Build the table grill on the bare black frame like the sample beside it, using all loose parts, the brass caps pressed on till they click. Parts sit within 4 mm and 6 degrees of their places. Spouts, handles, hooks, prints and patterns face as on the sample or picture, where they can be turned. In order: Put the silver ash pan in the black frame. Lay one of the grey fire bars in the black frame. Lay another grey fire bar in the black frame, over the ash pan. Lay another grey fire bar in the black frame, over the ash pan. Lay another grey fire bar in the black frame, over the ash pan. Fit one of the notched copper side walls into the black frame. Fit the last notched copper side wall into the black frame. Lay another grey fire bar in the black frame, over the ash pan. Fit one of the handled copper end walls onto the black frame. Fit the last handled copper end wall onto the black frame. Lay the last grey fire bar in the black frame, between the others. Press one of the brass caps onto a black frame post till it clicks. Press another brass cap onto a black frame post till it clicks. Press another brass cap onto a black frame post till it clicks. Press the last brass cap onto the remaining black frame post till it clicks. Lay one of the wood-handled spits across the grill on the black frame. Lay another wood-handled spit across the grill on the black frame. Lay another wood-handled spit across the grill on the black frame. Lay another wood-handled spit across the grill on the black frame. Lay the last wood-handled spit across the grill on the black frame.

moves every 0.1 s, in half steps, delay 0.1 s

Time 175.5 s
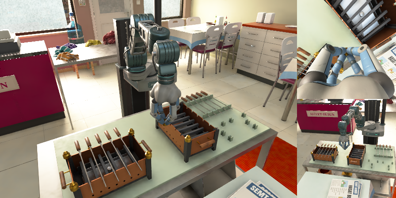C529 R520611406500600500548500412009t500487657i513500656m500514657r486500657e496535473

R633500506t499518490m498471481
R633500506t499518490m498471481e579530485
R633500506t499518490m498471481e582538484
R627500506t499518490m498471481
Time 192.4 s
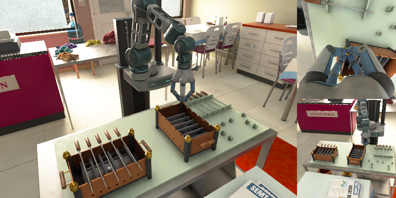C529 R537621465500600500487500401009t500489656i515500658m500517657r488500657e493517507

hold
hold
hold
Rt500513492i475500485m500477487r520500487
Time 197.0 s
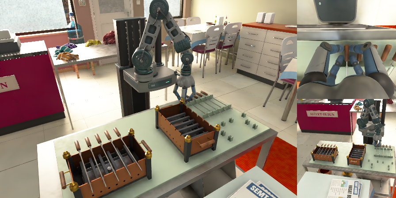C529 R549648512500600500596500471026t500478658i522500658m500523657r478500657e512521515

Rt500505500i495500500m500495500r505500500
Rt500500499i499500500m500499500r505500500
Rt500506497i490500495m500491496r509500496
Rt500513493i480500489m500481490r518500490
Rt500518490i472500483m500473484r525500484
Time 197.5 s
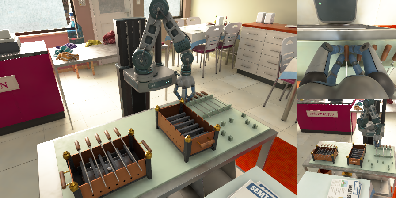C529 R549648512500600500596500471022t500480657i520500658m500521657r481500658e512521515

Rt500516491i474500485m500475485
Rt500515492r523500486
hold
hold
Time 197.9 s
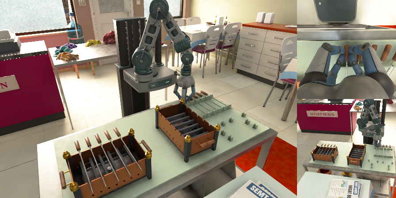C529 R549648512500600500596500471019t500482656i519500657m500520657r482500656e512521515

R500484500
R498462499
R496430494500496500500
R494404487500492500500
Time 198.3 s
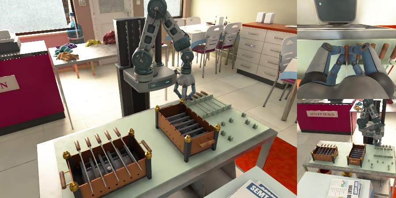C529 R549642511500600500596500472019t500482656i519500657m500520657r482500656e503519515

R485392471500486500500
R474394453500478500500
R463412430499466502500
R455432412499456502500
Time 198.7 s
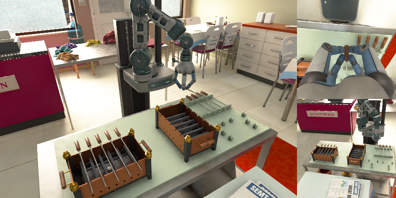C529 R545620504501600500599499485019t500482656i519500657m500520657r482500656e483517518

R448456399499450502500e470494502
R443476391499446502500
R439492390499444502500
R444500387498444499500t500514493m501475485
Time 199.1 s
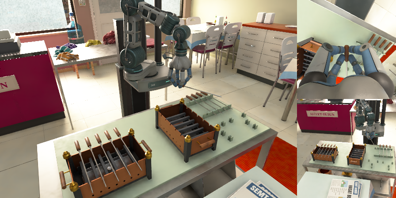C529 R533611482500600501597500522019t500482656i519500657m500520657r482500656e479516517

R442502388498444499500
R440500388498446499500
R442500387497446501500
R442502387497444501500
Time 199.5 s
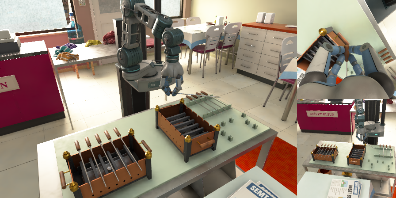C529 R521611458500600501581499559019t500482656i519500657m500520657r482500656e480519508

R440502388498444499500m501475485
R441502390498446499500m501475485
R447504397498448499500m501475485
R455508410498454499500t500513494i474501485m502475485
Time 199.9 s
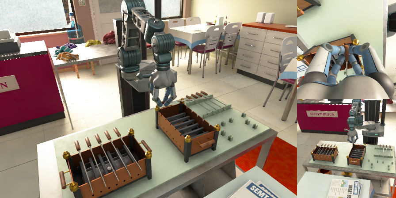C529 R509612435500600501550499586019t500482656i519500657m500520657r482500656e481524494

R471520439497470501500m502475485
R485530469497486501500m502475485
R498524489m502475485
R499512496498498499500m502475485
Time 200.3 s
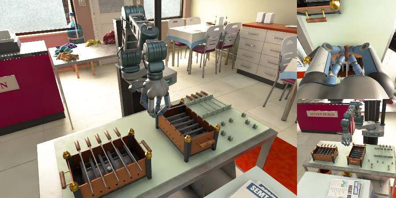C529 R503616424500600501533499594019t500482656i519500657m500519657r482500656e481528487

Rm502475485
Rm502475485
Rm502475485
Rm502475485
R500502500m502475485
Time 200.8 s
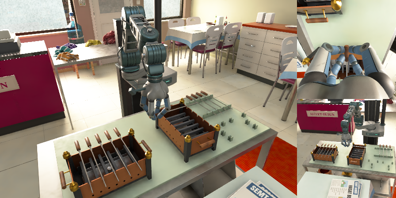C529 R503617423500600500532500595019t500482656i519500657m500519657r482500656e481528487

R501516503m502475485
R501532503500502500500m502475485
R499540502m502475485e497516490
R500540500m502475485
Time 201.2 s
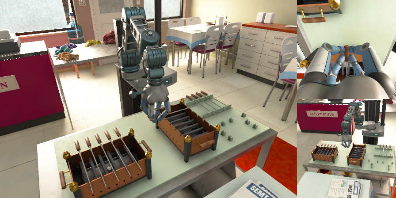C529 R503623423500600500533500594019t500482656i519500657m500519657r482500656e481530486

R500532500m502475485
R502524501m502475485
Ri474501484m502475484r523501486
R497502501i474501484m502475484r523501486
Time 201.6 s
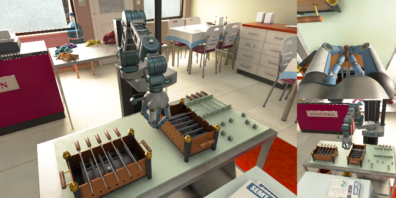C529 R503628424500600500533500594019t500482656i519500657m500519656r482500656e482531484

Rm503475485
Rm503475485
Rt500510495i480501489m502481489r518501490
Rt500503499i493500497m501493497r506500497
Rt500499500i501500500m500501500r499500500
Rt500497500i503500500m500503500r497500500
Rt500496500i504500500m500504500r496500500
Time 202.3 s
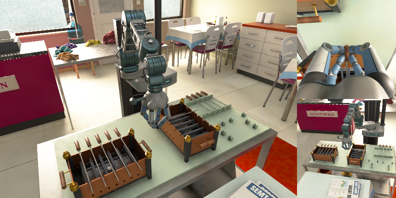C529 R503628424500600500533500594024t500480656i522500657m500522657r480500657e481531485

hold
hold
Rt500499500r498500500
R500498500t500498500i501500500m500501500r498500500
R502482501t500498501i502500500r498500501
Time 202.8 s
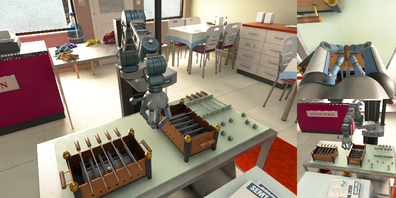C529 R503628424500600500533500594030t500476656i524500657m500525657r476500657e481531485

R504462506500502500500t500498501r498500501
R514432522500512500500m500501501
R525414543500522500500t500498500i502500500m500502500r498500500
R544430575500534500500m500502500
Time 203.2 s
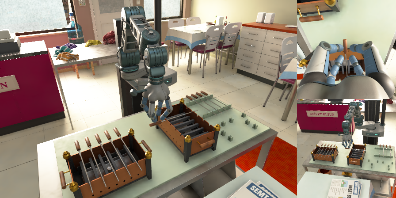C529 R506615428500600500541500591033t500474657i526500657m500526657r474500657e481526492

R559458599500544500500
R565482610502550501500r499500500
R567494612503554499500
R568500615503554499500
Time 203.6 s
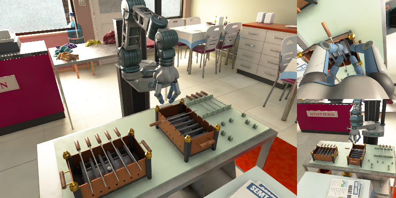C529 R519609450500600499571501571036t500473657i528500657m500527657r473500657e481519507

R570502616502554501500
R570502616502554501500
R568502615503554499500
R568500615503552499500
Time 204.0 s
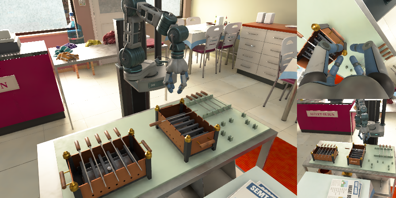C529 R533609475500600499593501538036t500473657i528500657m500527657r473500657e480516516

R568500615503552499500
R570504616503554499500
R568510613503554499500
R564530607502550501500
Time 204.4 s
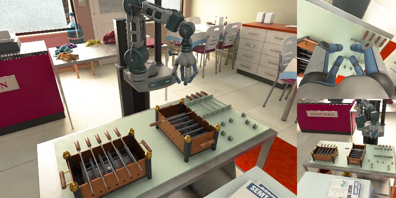C529 R548610499500600499600500499036t500473657i528500657m500527657r473500657e484516517

R559556599502544501500
R544580575503534499500
R528592548503522499500e570516505
R513580524503510499500e556518505
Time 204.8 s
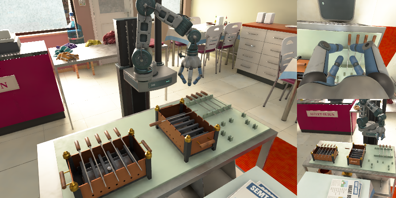C529 R558625515499600499596501473036t500473657i528500657m500527657r473500657e499518517

R503558510
R504532501
R500514500
hold
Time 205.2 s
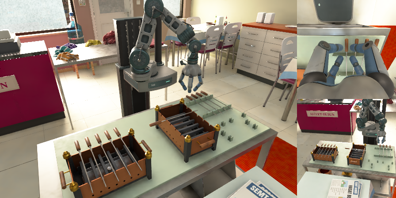C529 R558633516500600500596500472036t500473657i528500657m500527657r473500657e505519517

hold
hold
R500520500
R500542500
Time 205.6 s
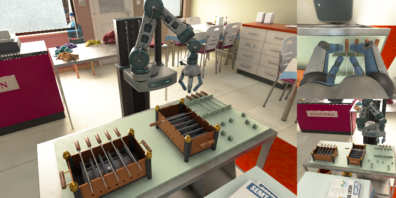C529 R558635516500600500596500472036t500473657i528500657m500527657r473500657e506520517

R500554500
R500554500
R498544499
R500532500
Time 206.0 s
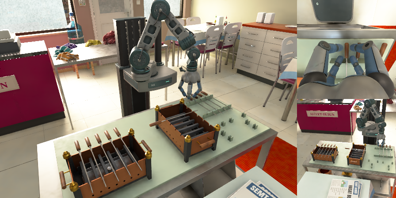C529 R558646516500600500596500472036t500473657i528500657m500527657r473500657e514523517

R500516500
hold
hold
Rt500504500i495500500m500496500r505500500
hold
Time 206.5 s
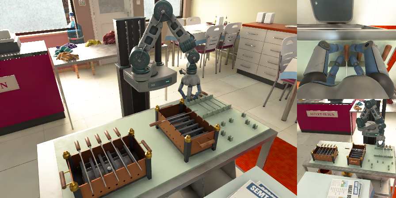C529 R558648516500600500596500472034t500473657i527500657m500527657r473500657e516524517

Rt500504500m500496500r505500500
Rt500505500i495500500m500496500r505500500
Ri495500500m500496500r505500500
Rt500505500i498500500m500496500r502500500
Rt500503498i494500497m500495497r506500497
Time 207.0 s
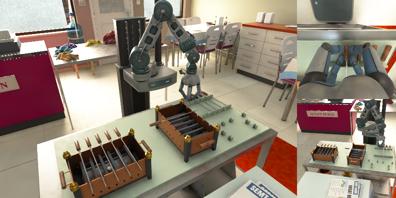C529 R558648516500600500596500472024t500479658i522500658m500522658r479500658e516524517

Rt500509494i484500491m500485492r516500491
Rt500515491i475500485m500476486r525500485
Rt500515491i475500485m500476486r525500485
Rt500514493i476500486r524500486
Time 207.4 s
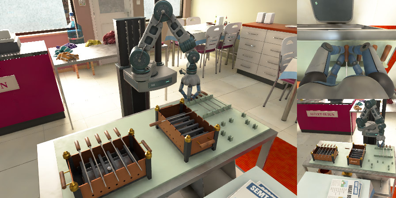C529 R558648516500600500596500472019t500482655i519500656m500519656r482500656e516524517

Rm500477487
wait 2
R500482500
R498460499
R496428494500498500500
R492402487500494500500
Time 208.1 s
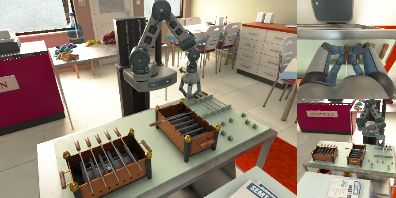C529 R558642516500600500596500472019t500482655i519500656m500519656r482500656e509521517

R480390472500484500500
R467394455500476500500
R452412432500466500500
R439434413499456502500
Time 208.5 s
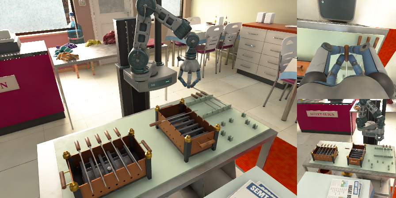C529 R553620509501600500599499486019t500482655i519500656m500519656r482500656e489516517

R433458402499450502500
R428478396499446502500
R424492395497444501500
R424500395497446501500
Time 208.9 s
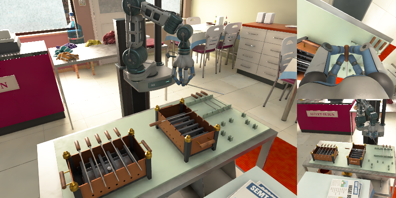C529 R538612488500600501597499523019t500482655i519500656m500519656r482500656e479516518

R425502393497446501500
R426500391498444499500
R425500393498444499500
R424500395497446501500
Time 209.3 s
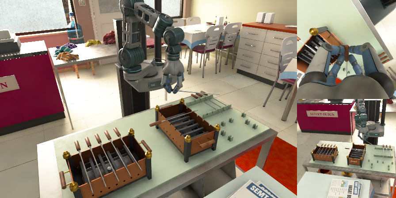C529 R522612466501600501580499560019t500482655i519500656m500519656r482500656e478517513

R425502393497446501500
R425502393497446501500
R429504401498448499500e488524443
R437508414498454499500
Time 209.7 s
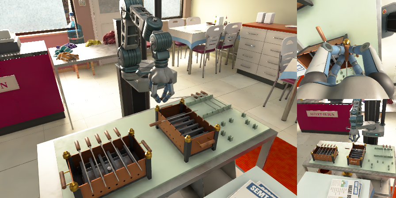C529 R506612443500600501551499586019t500482655i519500656m500519656r482500656e477521502

R457520441497470501500
R480530467497484501500
R493524489
R497512497
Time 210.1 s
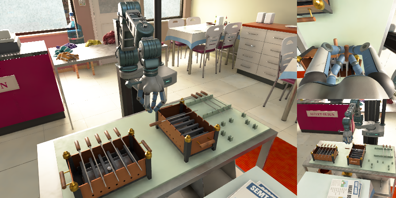C529 R499616433500600500532500595019t500482655i519500656m500519656r482500656e476524496

R500504500
hold
hold
hold
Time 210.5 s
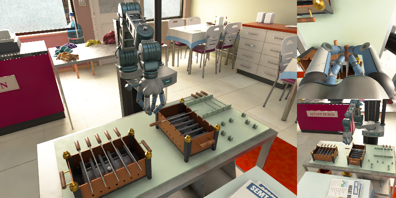C529 R499617433500600500533500595019t500482655i519500656m500519656r482500656e476524496

R500518500
R500534500501502498500t500513494
R500542500
R500538500
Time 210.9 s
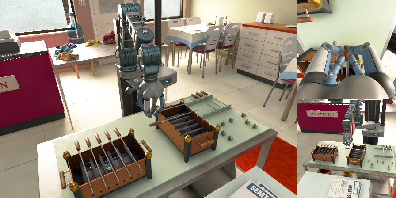C529 R499623433501600500533500594019t500482656i519500656m500519656r482500656e477525493

R502530501
R500524500
R500512500
hold
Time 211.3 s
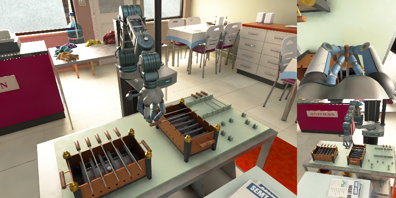C529 R499628433501600500533500594019t500482656i519500656m500519656r482500656e478527491

hold
R500500500
Rt500510495i481500490m501482490r518500490
Rt500503498i493500497m500494497r506500497
Rt500499500i501500500m500501500r499500500
Rt500497500i503500500m500503500r497500500
Rt500496500i504500500m500504500r496500500
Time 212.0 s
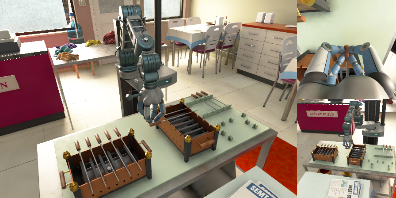C529 R499628433501600500533500594022t500480656i521500657m500521656r480500656e478527491

hold
hold
Ri501500500r498500500
R500496500t500498501i502500500m500502500r497500500
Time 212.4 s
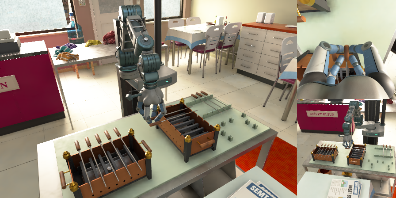C529 R499628433501600500533500594029t500476656i524500657m500524656r477500656e478527491

R502482501t500497502i502500501m500502501r497500501
R504460506500502500500t500497501i502500501m500502501
R517430523500510500500i502500501r498500501
R533414544500522500500t500499500
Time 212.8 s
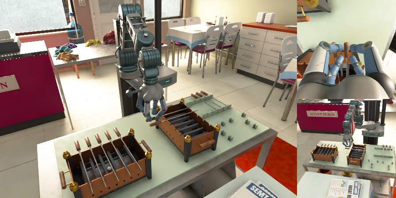C529 R500620434501600500537500593034t500473657i526500657m500526657r474500657e477524496

R555430572502534501500i501500500
R573460595502546501500m500501500
R582484605502552501500
R583496608502552501500
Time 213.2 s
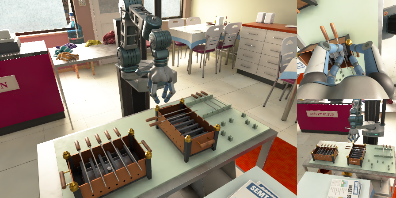C529 R514609453501600499563500577035t500473657i527500658m500527657r473500657e478518510

R582500609502552501500
R582502609502554501500
R582502609503554499500
R583502608503554499500
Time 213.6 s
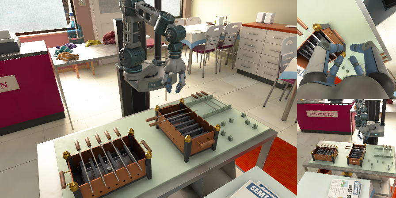C529 R532609476500600499588500547035t500473657i527500658m500527657r473500657e479516517

R584500610503554499500
R584500610503552499500
R582502609502552501500
R583508608502552501500
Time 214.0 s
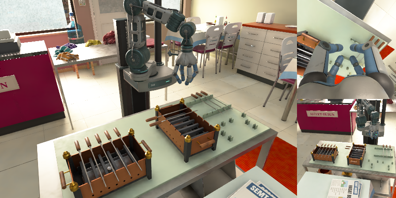C529 R549609499500600499600500510035t500473657i527500658m500527657r473500657e485516517

R581528602503550499500
R573552595503546499500
R553580572503536499500
R537594547503522499500
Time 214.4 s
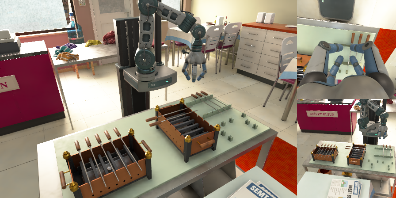C529 R564620518499600499597500477035t500473657i527500658m500527657r473500657e503517517

R517582523501510498500
R506558508501504498500
R499532502
R500514500
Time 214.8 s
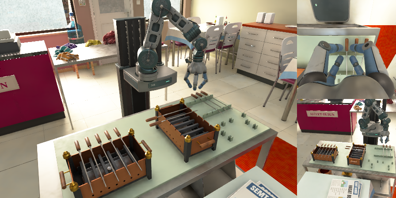C529 R567633521500600500596500472036t500473657i527500658m500527657r473500657e514519518

R500504500
hold
hold
R500520500
R500542500
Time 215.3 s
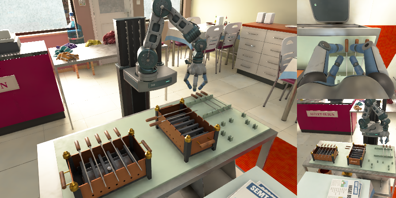C529 R567634521500600500596500472036t500473657i527500658m500527657r473500657e515519518

R500554500
R500554500
R500544500
R500530500
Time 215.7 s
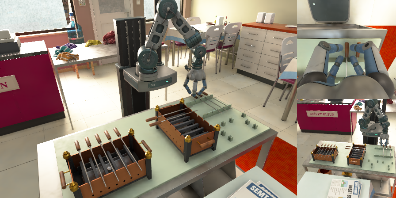C529 R567645521500600500596500472036t500473657i527500658m500527657r473500657e524523518

R500514500
R498504499
R500500500
Rt500504500i495500500m500496500r505500500
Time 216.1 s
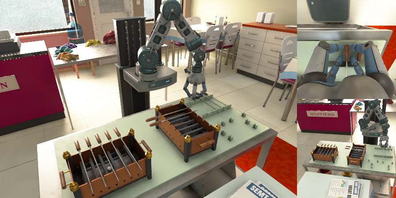C529 R567648521500600500596500472036t500473657i527500658m500527657r473500657e526523519

hold
Rt500504500i495500500m500496500r505500500
Rt500504500i495500500m500496500r505500500
Rt500504500i495500500m500496500r505500500
Rt500502500i499500500m500496500r501500500
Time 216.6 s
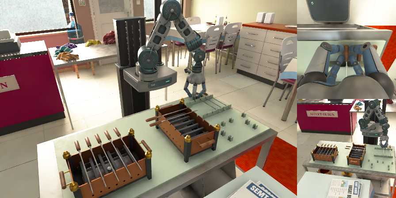C529 R567648521500600500596500472026t500478657i522500658m500523657r479500658e526523519

Rt500503498i493500497m500495498r506500497
Rt500510495i483500491m500485492r516500491
Rt500516491i474500485m500477486r525500485
Rt500516492i474500485m500476486r526500485
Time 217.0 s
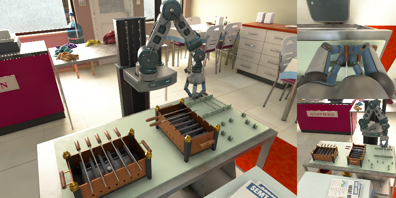C529 R567648521500600500596500472020t500481656i519500657m500520656r481500657e526523519

Ri475500485
hold
hold
R500482500
R498458499
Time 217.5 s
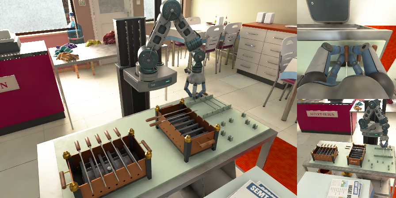C529 R567647521500600500596500472019t500481656i519500657m500519656r482500656e525523519

R496424494500498500500
R491398484500494500500
R481386464500486500500
R469392444500478500500
